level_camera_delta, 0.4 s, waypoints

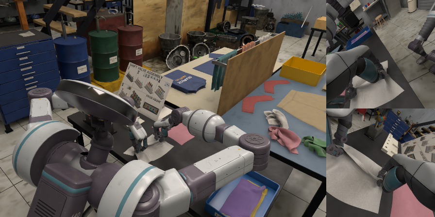R 32 922 1114, 0 100 1, -75 -1 67, 0, tips 24 53 150, 31 69 154, 6 64 152. L -92 888 984, -1 100 -1, -74 0 67, 0, tips 21 -46 154, 29 -65 155, 4 -64 155. Base. Camera 941, 3 53 85, 100 -5 0

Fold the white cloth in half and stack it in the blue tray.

R501501500499501500500t501522490i498481492m500492497 L500500500t504464484i500525489m502512494 B500500500
